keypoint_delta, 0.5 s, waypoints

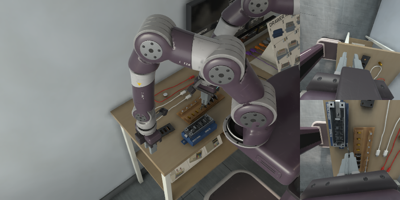R 158 821 741, 2 100 1, -76 1 65, 3. L -85 810 511, -1 100 0, -59 -1 81, 22. Base. Camera 940, -8 73 68, 99 11 0

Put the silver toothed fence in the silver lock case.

R471515440490501498503500498 L500500500500500501500500501 B500500500
